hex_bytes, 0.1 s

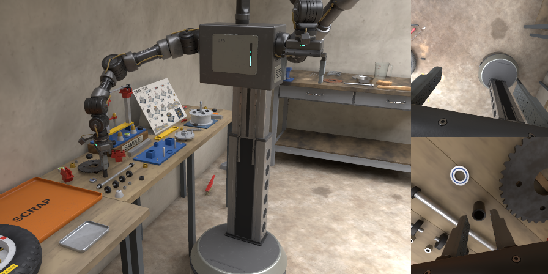R -473 726 1567, 0 100 0, -51 0 86, 33. L 314 245 1203, 0 100 0, -89 0 46, 110. Base. Camera 785, 0 35 94, 100 0 0

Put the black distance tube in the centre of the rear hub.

803801832800800800B3D800800800800800800000800800800
